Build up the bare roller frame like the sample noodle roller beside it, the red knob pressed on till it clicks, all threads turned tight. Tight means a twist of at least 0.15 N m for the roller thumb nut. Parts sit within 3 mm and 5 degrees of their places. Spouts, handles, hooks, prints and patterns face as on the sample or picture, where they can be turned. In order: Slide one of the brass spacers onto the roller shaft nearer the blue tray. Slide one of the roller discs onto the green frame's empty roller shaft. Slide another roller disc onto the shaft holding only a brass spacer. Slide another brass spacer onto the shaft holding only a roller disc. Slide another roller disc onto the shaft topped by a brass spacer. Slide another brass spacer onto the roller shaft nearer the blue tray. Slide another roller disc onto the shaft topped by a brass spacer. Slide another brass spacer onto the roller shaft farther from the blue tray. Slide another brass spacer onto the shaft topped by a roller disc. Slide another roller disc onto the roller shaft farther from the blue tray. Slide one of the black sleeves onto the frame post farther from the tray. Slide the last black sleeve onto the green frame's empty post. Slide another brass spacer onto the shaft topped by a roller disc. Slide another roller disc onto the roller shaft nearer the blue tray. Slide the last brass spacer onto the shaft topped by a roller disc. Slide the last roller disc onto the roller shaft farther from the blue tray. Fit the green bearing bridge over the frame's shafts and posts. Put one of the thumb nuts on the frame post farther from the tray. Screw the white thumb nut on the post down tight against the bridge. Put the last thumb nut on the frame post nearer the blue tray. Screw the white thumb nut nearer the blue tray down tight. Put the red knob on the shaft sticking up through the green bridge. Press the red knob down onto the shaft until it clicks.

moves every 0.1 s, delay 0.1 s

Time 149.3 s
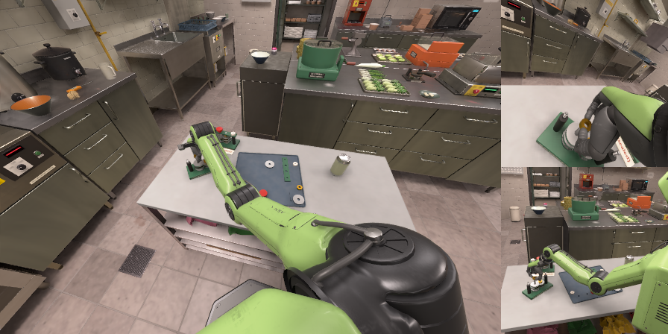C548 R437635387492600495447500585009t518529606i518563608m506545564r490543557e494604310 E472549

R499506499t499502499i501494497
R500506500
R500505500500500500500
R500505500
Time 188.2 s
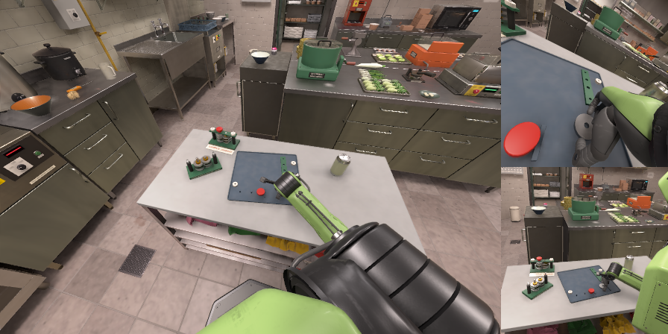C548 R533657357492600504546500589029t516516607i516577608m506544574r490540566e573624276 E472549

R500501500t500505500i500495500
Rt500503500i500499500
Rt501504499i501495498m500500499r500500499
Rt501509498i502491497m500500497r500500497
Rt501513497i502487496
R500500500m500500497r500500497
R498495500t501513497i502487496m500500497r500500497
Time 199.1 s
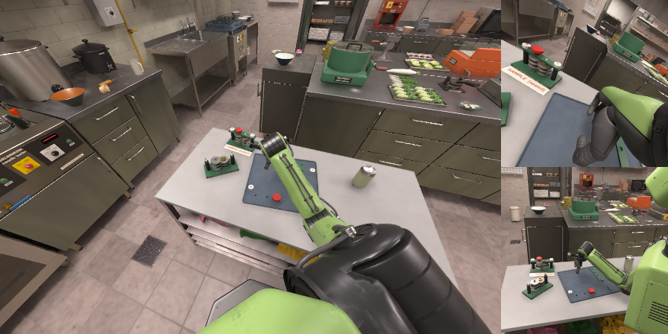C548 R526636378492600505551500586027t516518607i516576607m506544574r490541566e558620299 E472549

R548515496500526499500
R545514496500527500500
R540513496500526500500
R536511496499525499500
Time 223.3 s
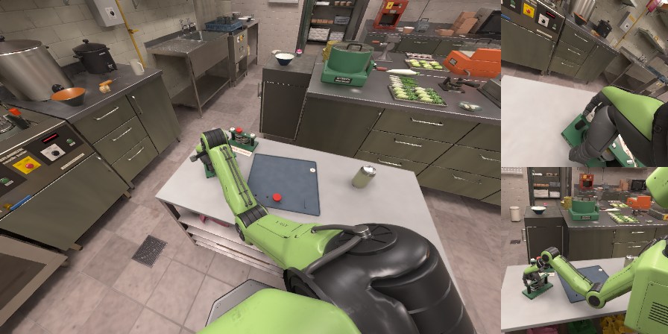C548 R452633376500600500441500581049t515503625i518592626m506544574r490540566e502616301 E472549

R518500506501505500500i498507499
R520499496500504500500i497500499
R514499488i497495500
R506500484500499500500i498490501
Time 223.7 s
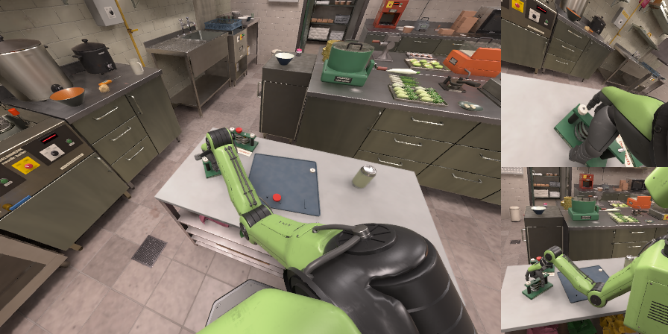C548 R457633375500600500445500583053t515504625i513600623m506544574r490540566e505618300 E472549

R498501485500497500500i501489502
R490501489499495500500i503490502
R484502496499495500500i503493501
R482502504499496500500i503497501
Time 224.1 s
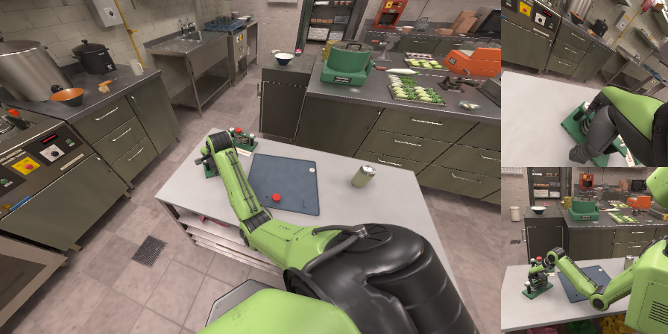C548 R454633371500600500441499581046t515503625i514585625m506544574r490540566e503619298 E472549

R488501511i502502500
R494501515500501500500i501508500
R503501515500504500500i499511500
R511501513500505500500i498514499
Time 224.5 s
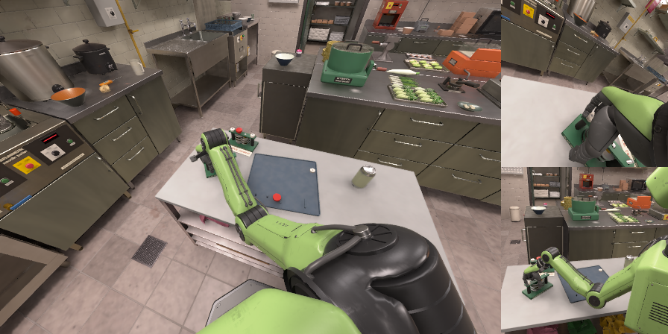C548 R452633376500600500441500581046t515503625i517586626m506544574r490540566e502616301 E472549

R516500504500505500500i497509499
R517499497500504500500i497505499
R513499497
Ri497502499
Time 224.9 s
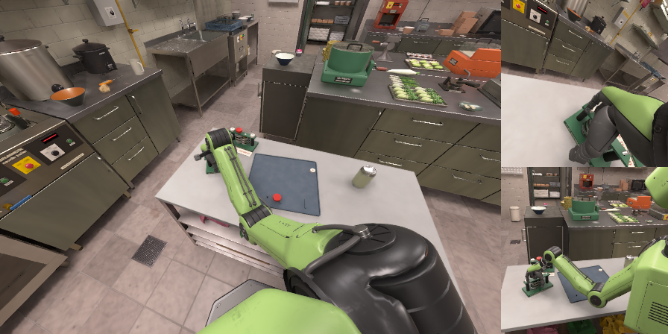C548 R457633376500600500445500584051t515503624i515594625m506544574r490540566e504618301 E472549

Ri500497500
hold
Rt500501499i501495498
R501496498t501507493i501488485
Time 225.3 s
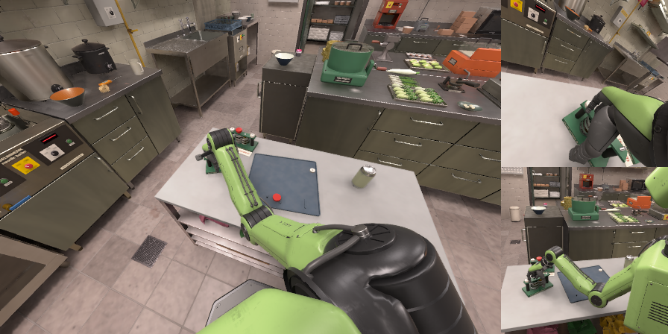C548 R457633376500600500445500584048t515504624i515590624m506544574r490540566e505618301 E472549

R502494497501499500500t501511485i501487483
R499495500502495497500t500510484i501490487
R496498505504490494500t500509488i501490495
R494499509505487493500t501509495i501497499
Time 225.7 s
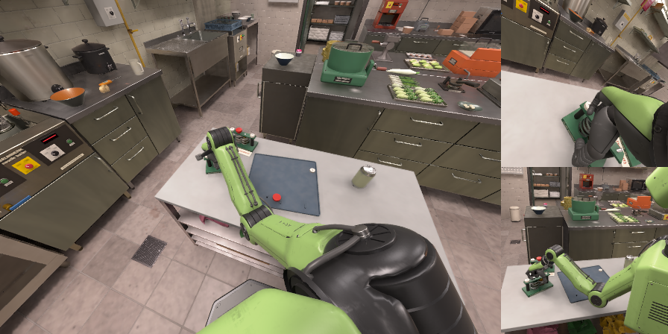C548 R457631377504600504439500579027t516517608i516575608m506544574r490540566e504617302 E472549

R493501510506486493500i501495500
R492502511507486493500t501505499i501496499m500500499r500500499
R492502511508486493500t500499500i500497500m500500501r501500500
R492502511509486493500t499500500
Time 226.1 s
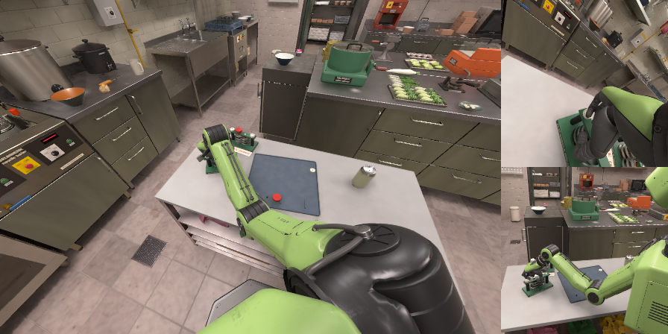C548 R454632382513598516424500565017t517524606i517569607m506544574r490540566e501614304 E472549

R492502511509486493500i500498500m500500501
R492502512510487494500t501509497i502491496m500500497r500501498
R492503512510488494500t501501500i500501500m500500499r499500500
R492504512510489495500
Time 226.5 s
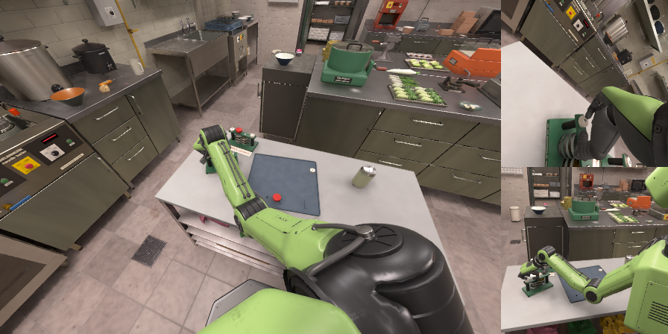C548 R451633388518593532412500548011t517528605i518564605m506544573r490541565e500612305 E472549

R493505511510490496500
R496507506506494497500m500500501
R499508501t500503500i500496500
R500507500t500505500
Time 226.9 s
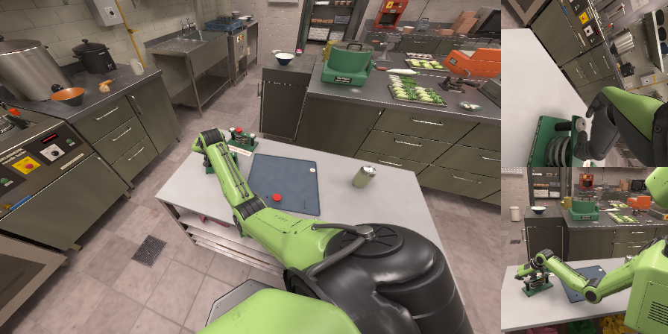C548 R449635391518589542408500539016t517525606i517569607m506544574r490540566e499612305 E472549

R500507500i500495500
R500505500i500495500
Ri500501500
Ri500501500
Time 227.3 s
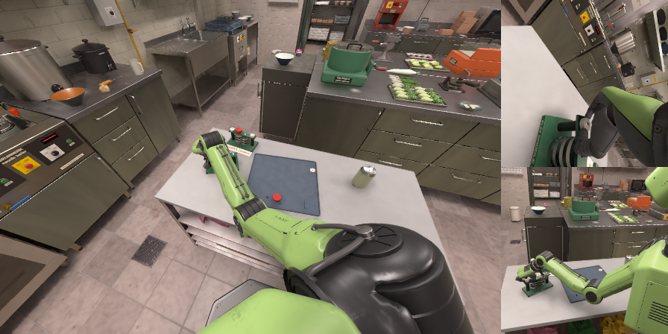C548 R449637391518589542408500539010t517529606i517565608m506544574r490540566e500613304 E472549

R500500500499501501500t501505497i502492496m500500499r500500499
R500500501495505503500t501514493i503483492m500500497r500500497
R500499501491510505500t502520489i504478487
R501499501488514507500t502519491i504481489m500500497r500500497
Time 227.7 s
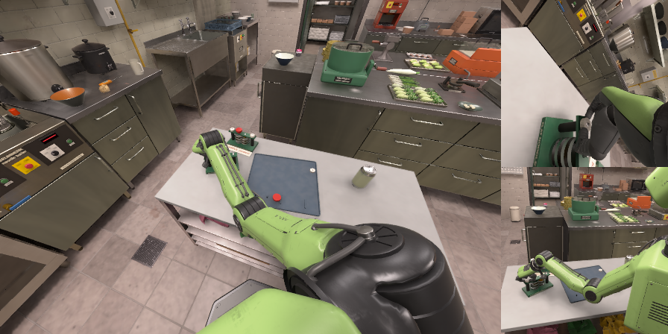C548 R449638391518592535412500547009t517530606i518564607m506544572r490540563e499611306 E472549

R501499501487517508500t502516492i503483491m500500497r500500497
R502500501488518509500t502512495i502487494m500500497
R502500501489518509500t502513494i503485493m500500497r500501497
R501500501490518509500t502515492i503483491m500500497r500501497
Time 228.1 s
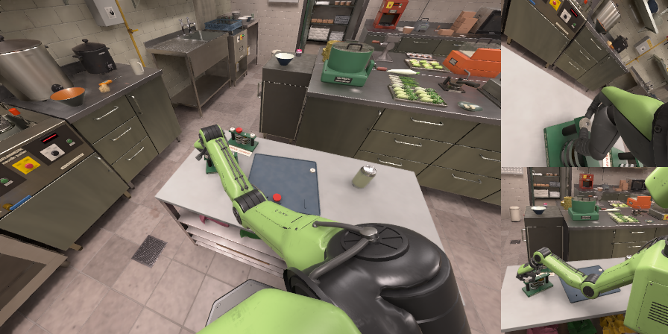C548 R449638391512598513427500568008t517530606i518564608m506544568r490540560e499608310 E472549

R502500501491518510500t502517491i504481490m500500497
R502500500492519510500t502520489i504479488m500500497r500501497
R502501500493519511500t503522488i505478486m500500497
R502501500494519512500m500501498r500501498
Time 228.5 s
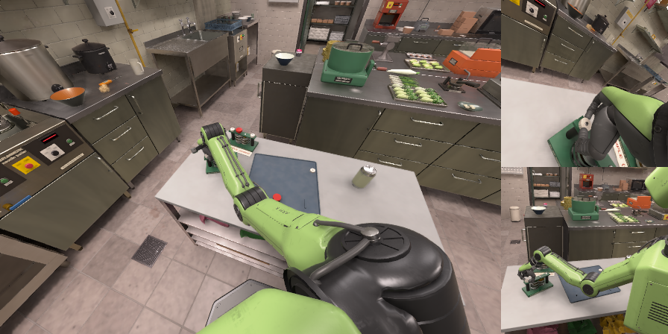C548 R449638390496600498451500587008t517530606i518564608m506544564r490542556e500608310 E472549

R502501500494518512500r500501499
R502501500495517511500m500501499
R502501500496515510500
R501501499498509507500
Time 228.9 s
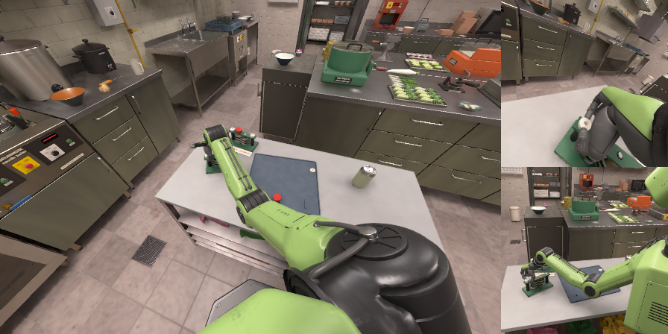C548 R449638390481598494471500596009t518530607i518564608m506545563r490543556e502610309 E472549

hold
hold
R500500500
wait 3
Rt501520490i504481488
Rt500509496i501491496
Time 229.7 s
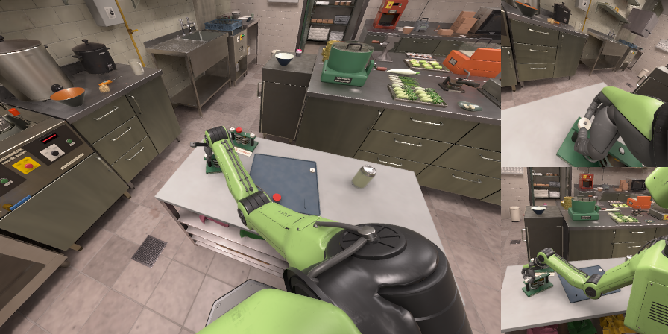C548 R449638390479598495474500597009t519530607i518563608m506545563r490543556e503611309 E472549

R500501499t500499500i500501500
Rt500498500i500502500
Rt500496501i500503500
Rt500495502i500504500
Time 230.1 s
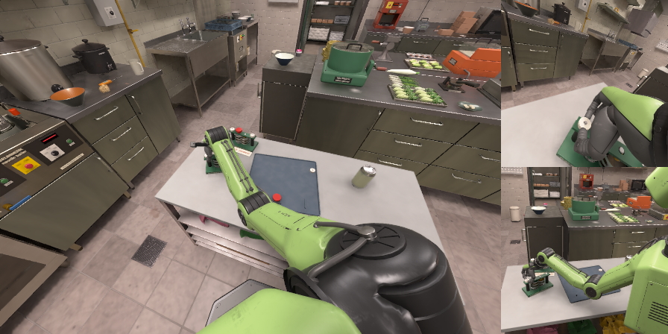C548 R449638390479598495474500597011t519529607i518565608m506545563r490543556e503611309 E472549

Rt499496500i499505500m500499504r500499504
Rm500499506r500497506
Ri500501499m500500506r500498508
Rt499500499m500500506
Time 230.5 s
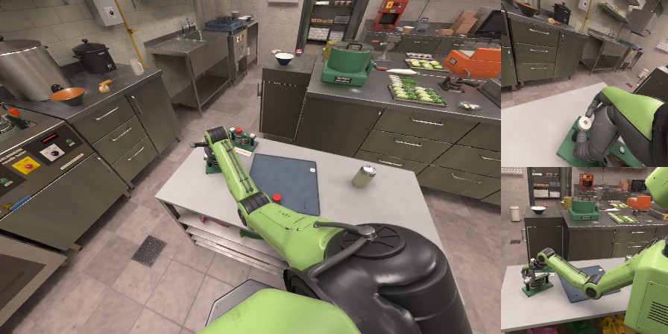C548 R449638390479598495474500597018t518524607i517570608m506544567r490541560e503611308 E472549

Rm500500505r500500504
Rm500499504
hold
Rm500500501
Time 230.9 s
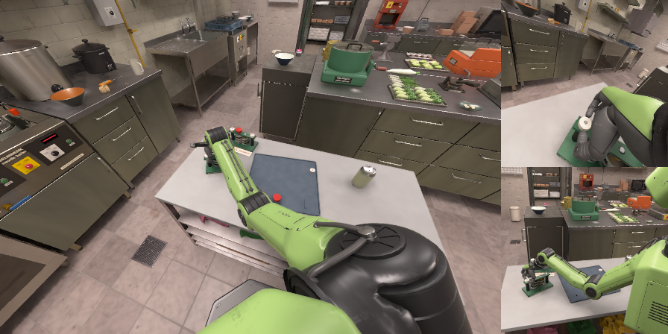C548 R449638390479598495474500597017t517524606i517570607m506543574r490540565e503611308 E472549

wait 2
R500499501501494495500
R500499501503487491500
R499499500505484489500
R499500499505482489500
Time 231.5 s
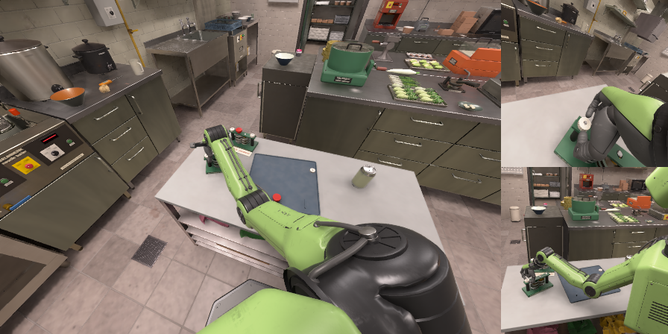C548 R449638390488599496462500593017t517524606i517570607m506544574r490540565e501609310 E472549

R498500500506481488500
R498500500507481489500
R499500500508482490500
R500500499509482490500
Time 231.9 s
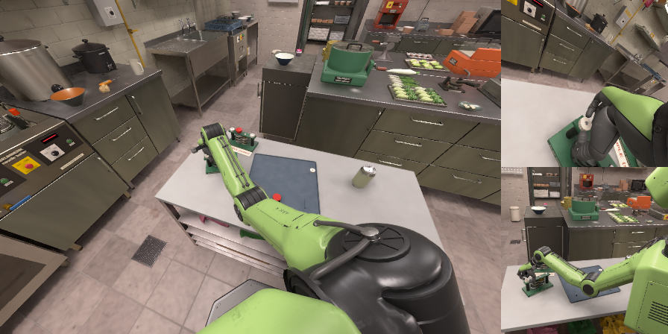C548 R449638390505600505438500578017t517524606i517570607m506544574r490540565e500607310 E472549

R499500499509482491500
R499500499510482491500
R499499499511482491500
R499500498512483492500t500504500i500496500
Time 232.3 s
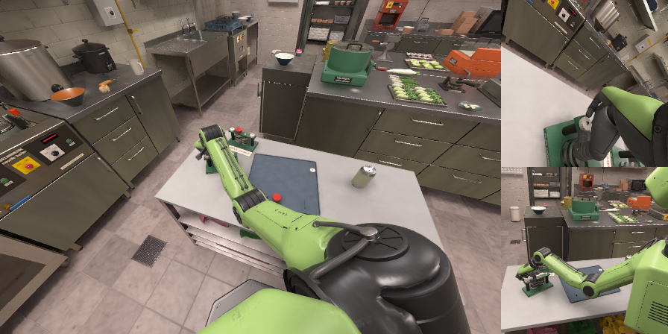C548 R449638391516596522419500558017t517524606i517570607m506544574r490540565e499609308 E472549

R500501498512485493500t500505500
R500500499511488494500i500495500
R500500500507493497500i501495500
Ri500501500
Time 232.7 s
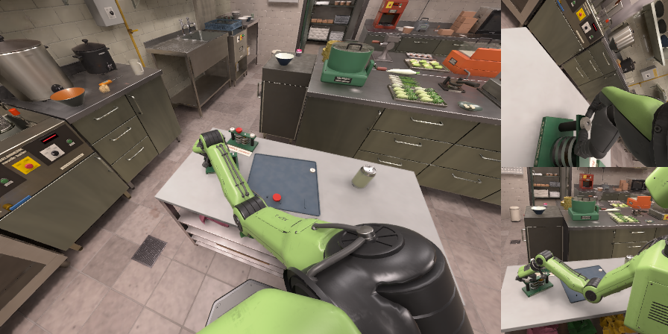C548 R449637391518589542409500540011t517529606i517566608m506544574r490540565e500613304 E472549

Rt501502500i500501500
R500500499499501500500t501503500
R500500500495505502500t500503500
R500500501490511505500t500503498i501495498
